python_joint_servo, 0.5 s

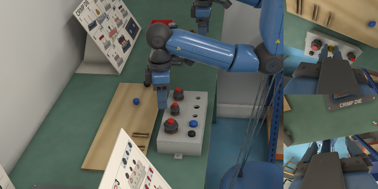R joints -14 -16 130 0 -114 14, 315 -158 130, 0 0 -100, 0 -100 0, 94. L joints 8 -3 115 0 -111 3, 403 261 109, 1 1 -100, 19 -98 0, 21. Torso joints 810. Base. Camera 181 1307 857, 22 -80 -55, -97 -21 -8
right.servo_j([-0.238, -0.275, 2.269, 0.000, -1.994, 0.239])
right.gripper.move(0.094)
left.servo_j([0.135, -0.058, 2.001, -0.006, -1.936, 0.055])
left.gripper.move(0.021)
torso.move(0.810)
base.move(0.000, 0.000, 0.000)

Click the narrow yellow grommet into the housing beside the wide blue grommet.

right.servo_j([-0.238, -0.270, 2.263, 0.000, -1.995, 0.238])
left.servo_j([0.072, -0.338, 2.173, -0.003, -1.840, 0.120])
left.gripper.move(0.000)
